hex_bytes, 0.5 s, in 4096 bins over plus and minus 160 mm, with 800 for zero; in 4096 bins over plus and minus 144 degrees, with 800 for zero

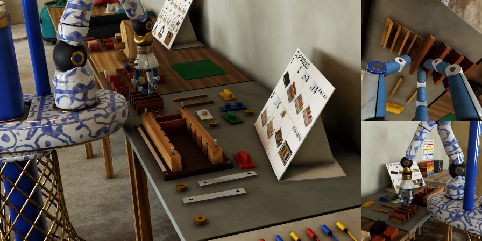R -167 694 2059, 0 100 -1, -27 1 96, 26, tips 0 -32 147, 13 8 147, -14 7 147. Base. Camera 1638, -2 37 93, 100 7 0

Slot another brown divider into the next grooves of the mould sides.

8168158BE800800800D18800800800800800800800800800800800800
